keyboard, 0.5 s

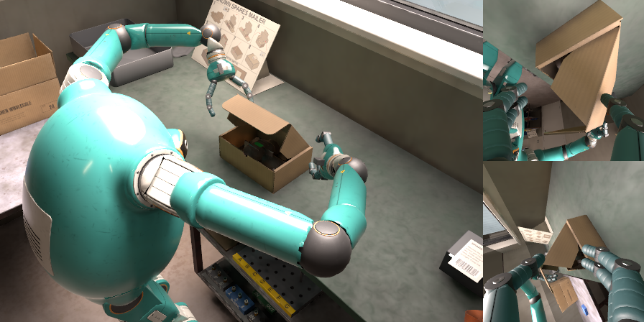R 210 787 967, -16 46 87, -9 87 -48, 56, tips 0 -37 145, 12 36 147, -12 35 147. L -33 801 1221, 29 75 -60, 96 -20 21, 112, tips 0 66 145, 12 -63 147, -12 -64 146. Base. Camera 982, 0 64 76, 100 0 0

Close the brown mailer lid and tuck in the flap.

R> d82 r1 s68 k15 e15 j11 x1 L> d23 r19 s20 k1 q13 j31 x4 thumb 0 -1 1
